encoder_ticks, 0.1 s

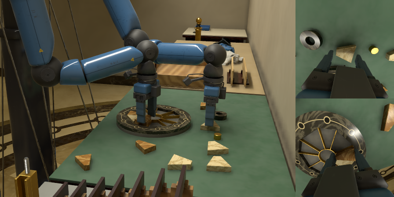R joints -38 3 103 0 -105 46, 372 11 47, 0 0 -100, -14 -99 0, 61. L joints -12 25 70 0 -95 21, 572 108 35, -1 0 -100, 15 -99 0, 72. Torso joints 680. Base. Camera 807 -1057 487, -36 88 -31, 93 38 1
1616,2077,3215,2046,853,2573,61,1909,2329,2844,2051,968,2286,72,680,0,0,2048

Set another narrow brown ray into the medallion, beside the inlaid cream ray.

1616,2075,3202,2046,868,2573,49,1909,2331,2826,2051,984,2285,72,680,0,0,2048
